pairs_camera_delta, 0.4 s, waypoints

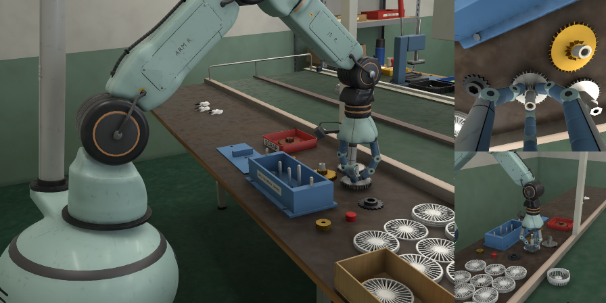R 315 56 1094, 7 94 33, 48 -32 82, 20, tips 0 -18 146, 16 9 146, -15 9 146. Camera 466, -7 -94 -33

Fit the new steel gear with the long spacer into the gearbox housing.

position x=-109 y=-67 z=-11 rotation rx=+0.7 ry=+6.0 rz=+2.0 grip=-15 thumb thumb_x=+0 thumb_y=+16 thumb_z=-8 index index_x=-20 index_y=-11 index_z=-12 middle middle_x=+19 middle_y=-12 middle_z=-12
